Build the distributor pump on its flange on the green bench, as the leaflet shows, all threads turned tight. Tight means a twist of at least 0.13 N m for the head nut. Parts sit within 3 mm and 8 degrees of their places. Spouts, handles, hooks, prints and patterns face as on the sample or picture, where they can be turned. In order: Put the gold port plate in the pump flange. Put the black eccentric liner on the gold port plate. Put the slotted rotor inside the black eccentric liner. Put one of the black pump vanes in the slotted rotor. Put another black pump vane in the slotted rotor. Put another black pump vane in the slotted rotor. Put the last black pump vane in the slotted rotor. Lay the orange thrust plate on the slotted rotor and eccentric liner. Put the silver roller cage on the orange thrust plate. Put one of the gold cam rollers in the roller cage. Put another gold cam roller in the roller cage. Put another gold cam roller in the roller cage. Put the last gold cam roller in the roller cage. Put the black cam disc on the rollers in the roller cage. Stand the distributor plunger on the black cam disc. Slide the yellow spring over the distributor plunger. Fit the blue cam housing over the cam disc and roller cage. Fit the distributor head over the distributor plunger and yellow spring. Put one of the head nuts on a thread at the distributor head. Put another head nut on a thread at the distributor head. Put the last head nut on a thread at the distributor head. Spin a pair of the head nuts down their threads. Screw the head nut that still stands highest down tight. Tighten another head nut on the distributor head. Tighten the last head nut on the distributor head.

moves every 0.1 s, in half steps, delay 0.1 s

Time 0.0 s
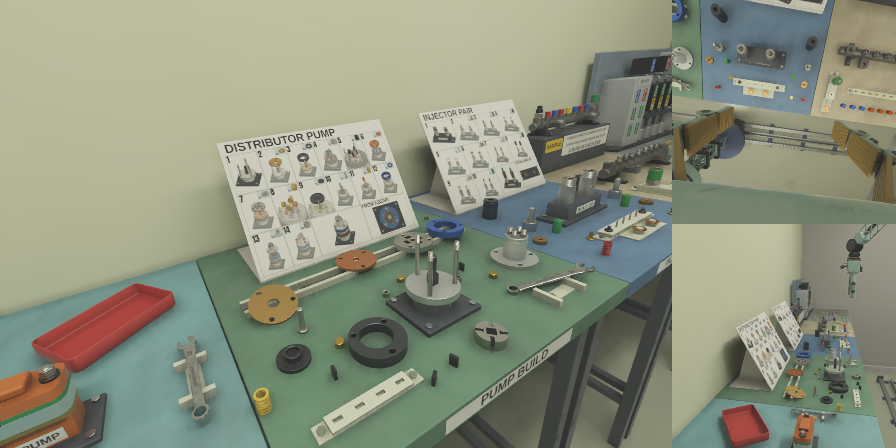C523 R689507430500600500585500553176e665360333

hold
B500499503
B500497510
B500494521
B500490533
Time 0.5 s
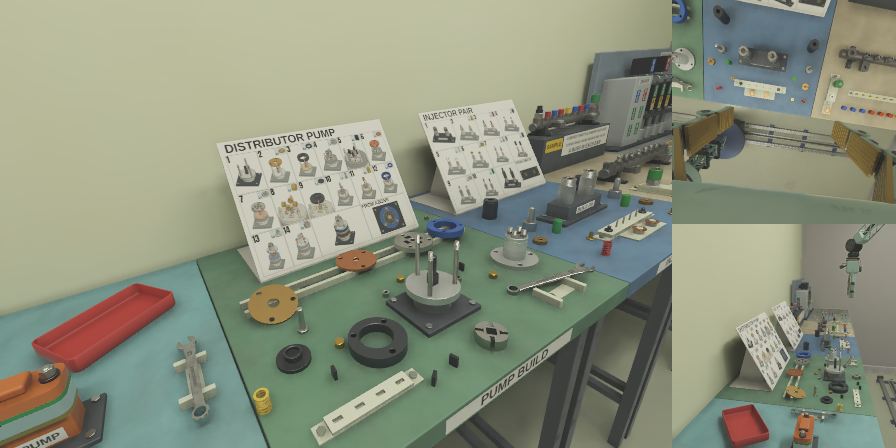C523 R686507432500600500584500554176e664360333

B499487543
B499484552
B498481561
B497479568
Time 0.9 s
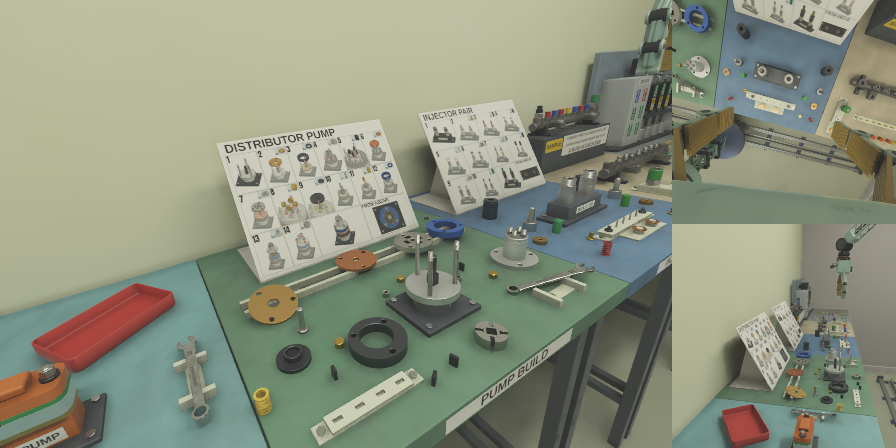C523 R662507438500600500576500565176e655361337

B496477574
B494476578
B492475582
B491475582
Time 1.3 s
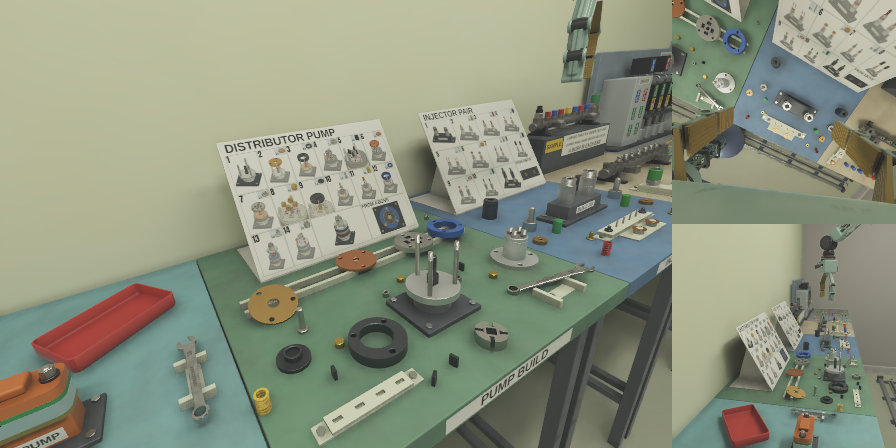C523 R623507441501600500560500580176e638361342

B490475582
B488476581
B487478579
B487481573
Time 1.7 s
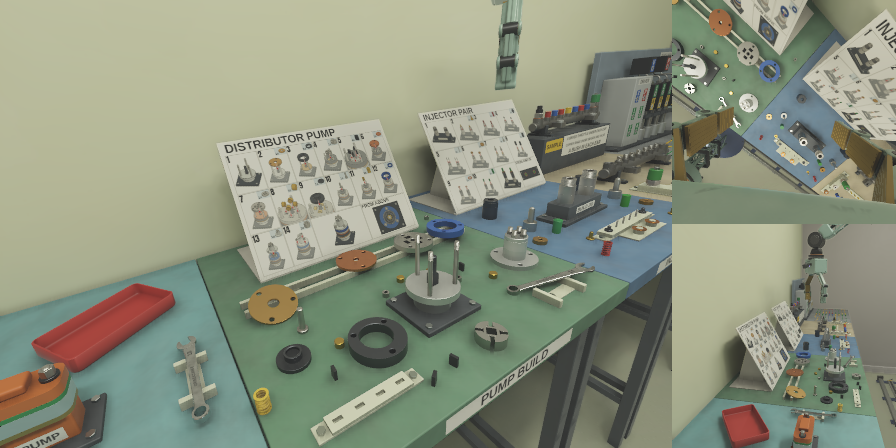C523 R583507433501600500540500592176e621361340

B487483568
B488486560
B490488552
B491491543
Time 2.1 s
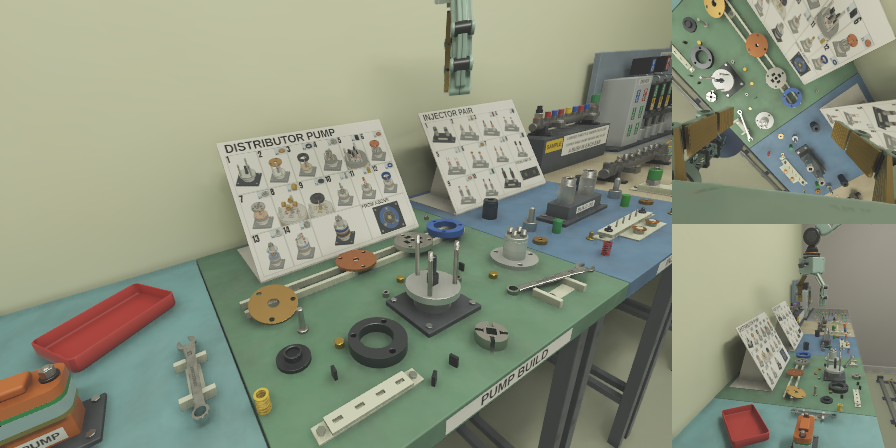C523 R554507418501600500522499598176e608361334

B493494532
B495496522
B498498511
hold
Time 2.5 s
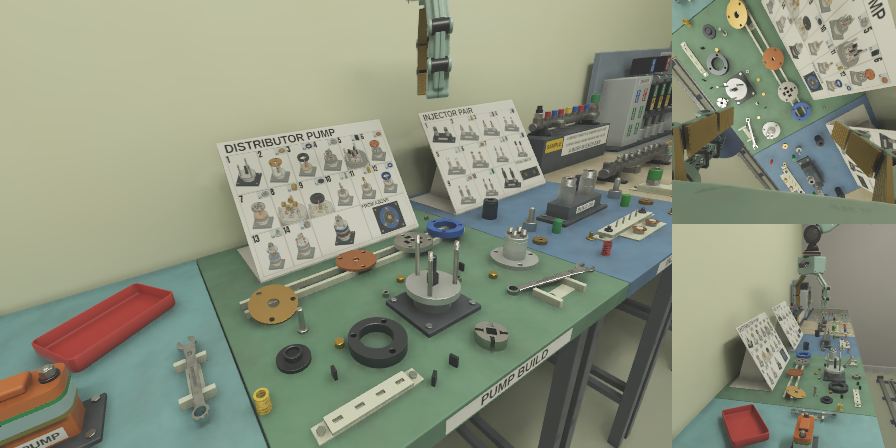C523 R542507409501600500513499599176e602360329

hold
hold
hold
hold
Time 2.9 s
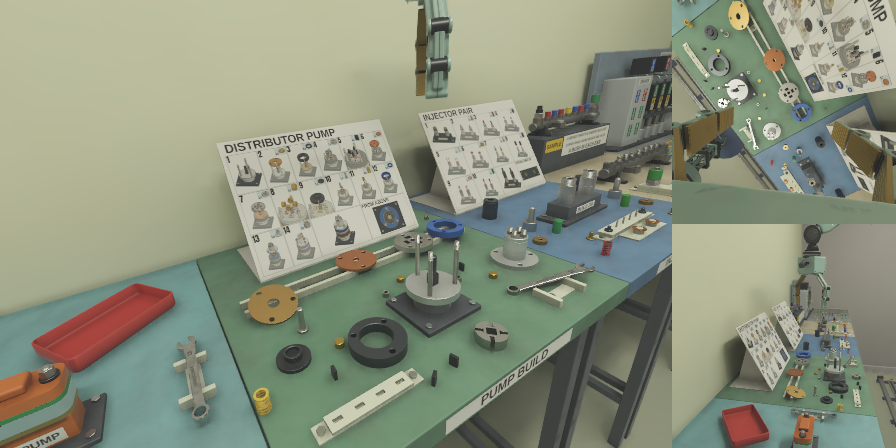C523 R542507409500600500513500599176e602360329

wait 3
Re503506496
R500498500e503512494
Re505514493
Re505514493
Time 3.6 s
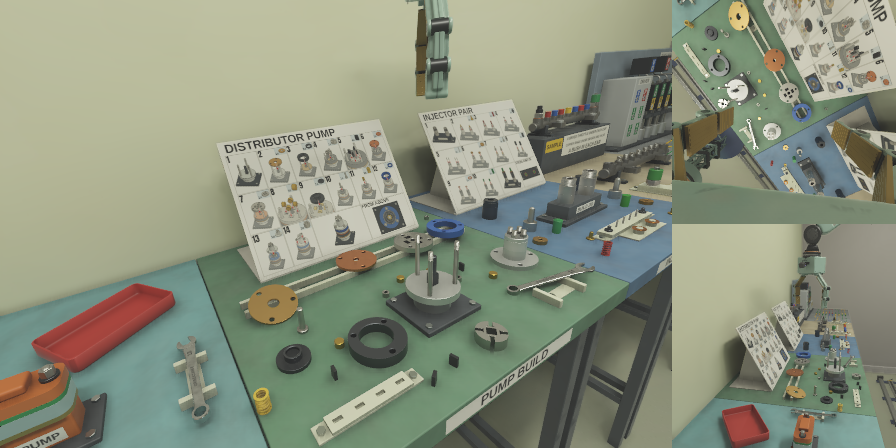C523 R542507409500600500513500599176e603362328

Re505516493
Re505518493
Re507520492
Re506524490
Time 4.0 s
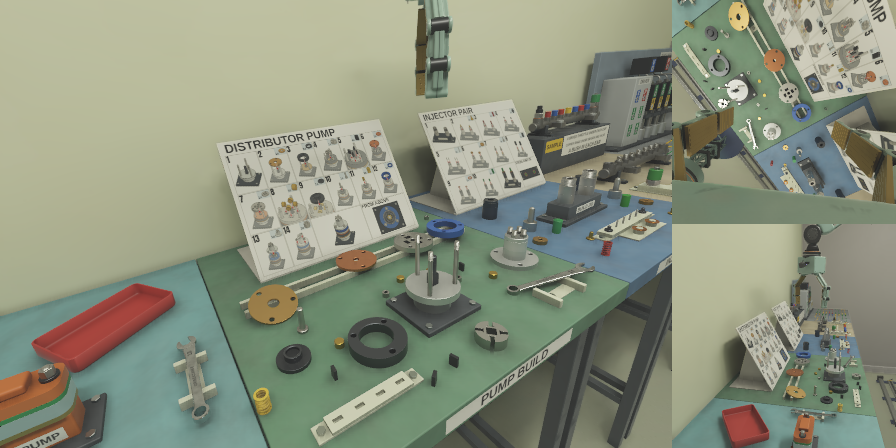C523 R542507409500600500513500599176e604365327

Re508526489
Re508528489
Re508530489
Re508532489
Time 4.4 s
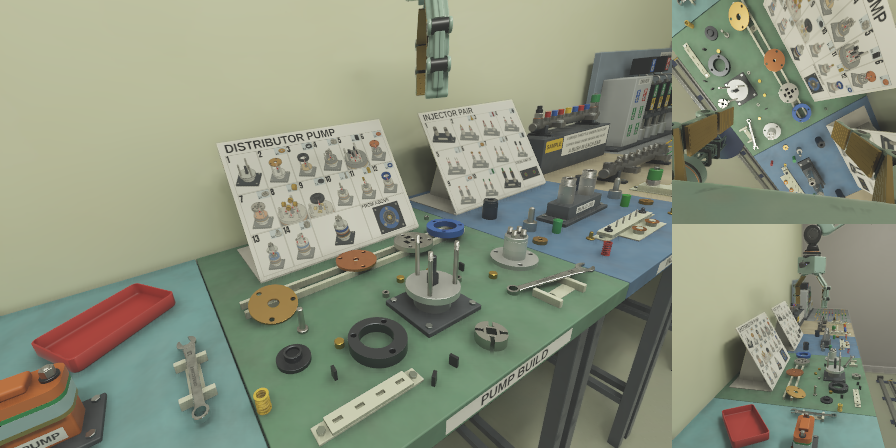C523 R542507409500600500513500599176e606370324

Re508532489
Re506532490
Re507532492
Re507532492
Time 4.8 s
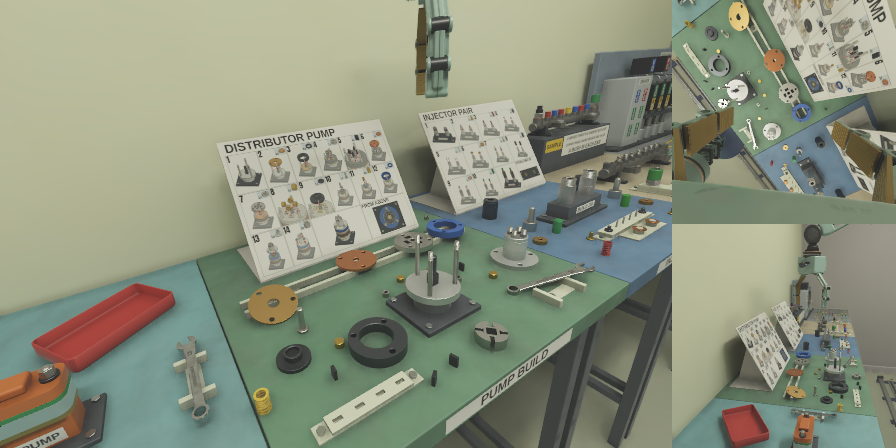C523 R542506409500600500513500599176e607376322

Re507534492
Re507536492
Re507536492
Re505536493
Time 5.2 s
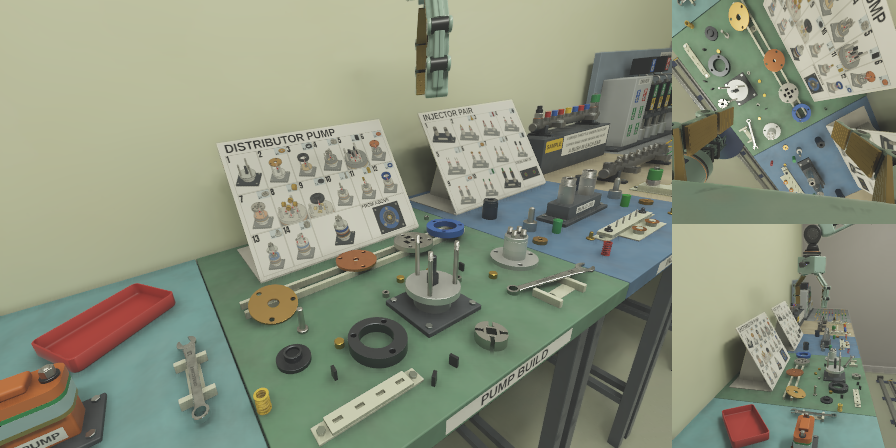C523 R542506409500600500513500599176e609383320

Re505536493
Re505536493
Re503536494
Re503536494
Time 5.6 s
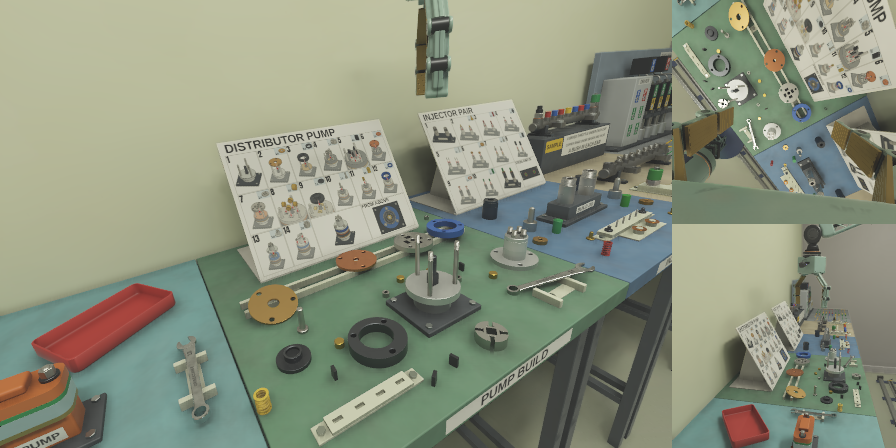C523 R542507409500600500513500599176e610390318

Re503538494
Re503540494
Re503540496
Re503540496
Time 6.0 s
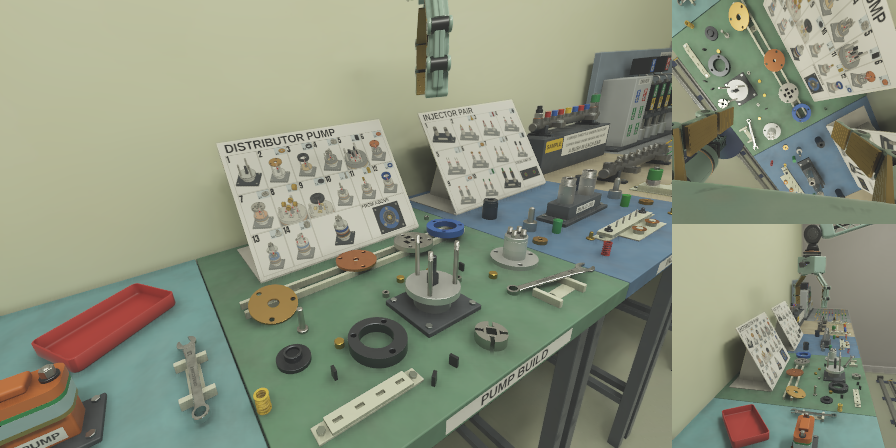C523 R542506409500600500513500599176e611398317

Re501536497
Re501530497
R500502500e500524500
Re500522500
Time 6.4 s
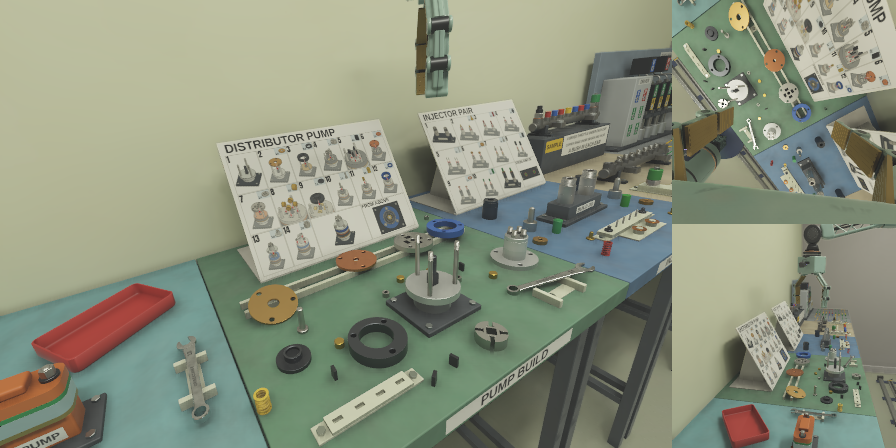C523 R542506409500600500513500599176e612405316

Re500518500
hold
Re500512500
hold
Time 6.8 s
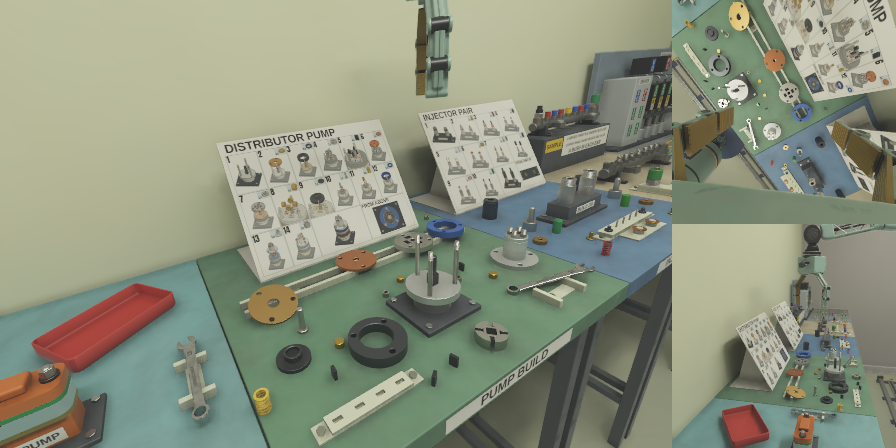C523 R542506409500600500513500599176e612409315

hold
hold
R500502500
hold
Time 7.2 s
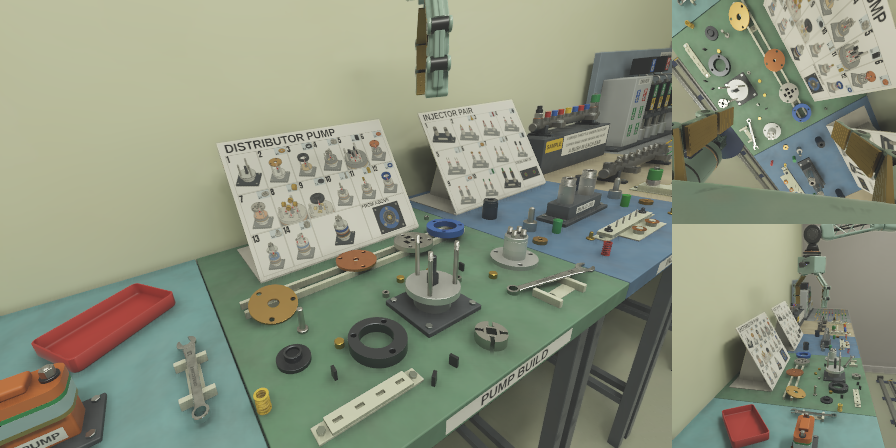C523 R542506409500600500513500599176e612410315

hold
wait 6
R490508485500506500500
R478520467500512500500
R458536438500522500500
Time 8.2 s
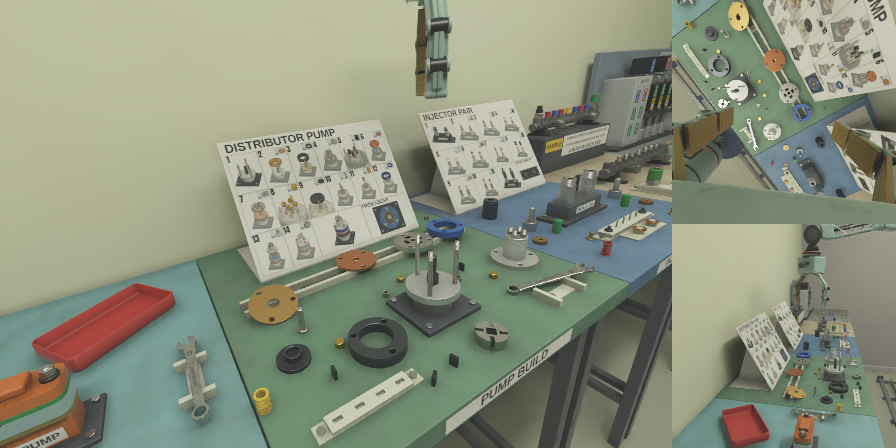C523 R541507409500600500515500599176e612410315

R446548415500530500500
R438554404500536500500
R437554402500536500500
R436554405500536500500
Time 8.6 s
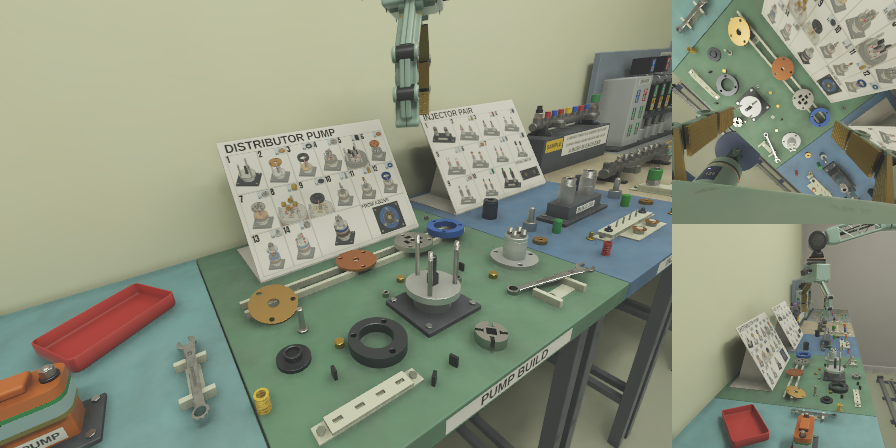C523 R531517393500600500534500594176e608407307

R440552409498534501500
R451542424499526503500
R464532445497520504500
R480516467497512504500
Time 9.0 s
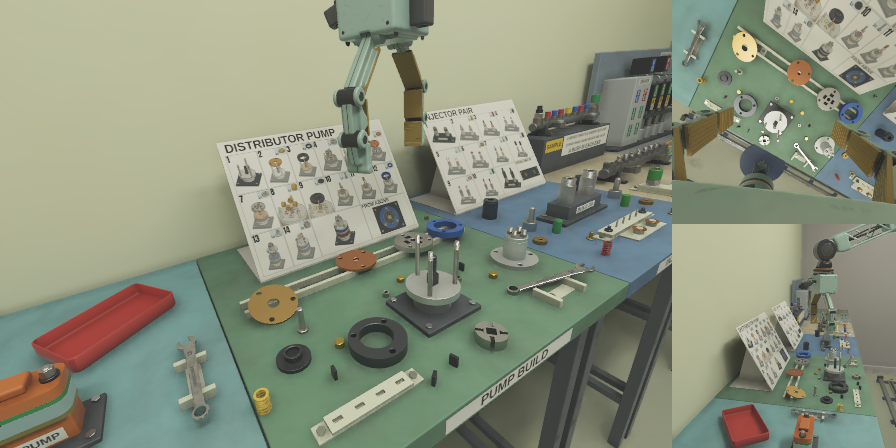C523 R518528374501600501556498583176e602407299

R492508489
R498502496
hold
hold
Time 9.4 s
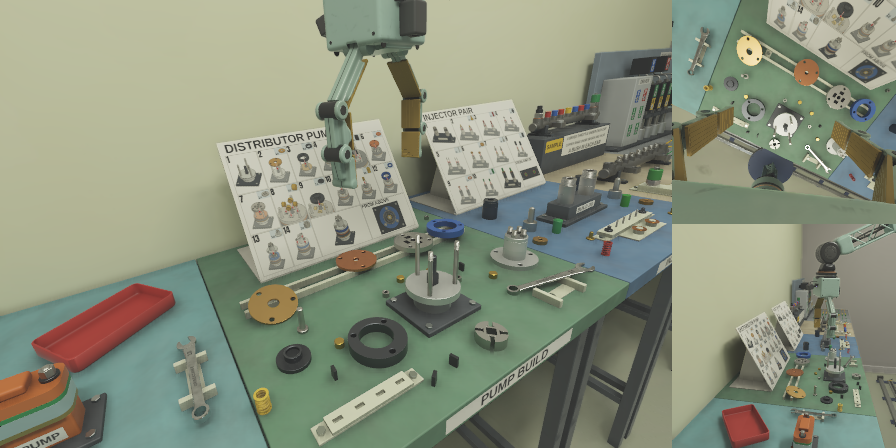C523 R515530370500600501561499579176e601407298

hold
hold
hold
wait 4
R496490500
